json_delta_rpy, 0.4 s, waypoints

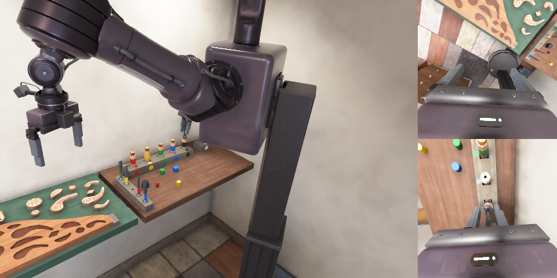R 436 -485 156, 9 19 -98, 91 -42 0, 31. L 427 306 400, 0 0 -100, 0 -100 0, 110. Base. Camera -122 764 765, 28 -86 -43, -93 -36 9

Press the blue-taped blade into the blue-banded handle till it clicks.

{"right": {"position": {"x": 28.0, "y": 90.1, "z": 5.5}, "rotation": {"roll": -0.1, "pitch": 0.0, "yaw": 0.0}}, "left": {"position": {"x": -0.1, "y": 0.7, "z": -0.4}, "rotation": {"roll": -0.1, "pitch": -0.1, "yaw": 0.0}}}
